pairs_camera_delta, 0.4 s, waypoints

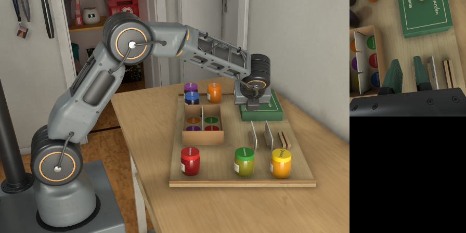R 219 -37 1121, 8 39 92, 100 -3 -8, 24. Camera 613, -4 -89 -46

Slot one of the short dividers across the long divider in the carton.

position x=+14 y=+24 z=+7 rotation rx=+0.7 ry=-0.8 rz=+0.9
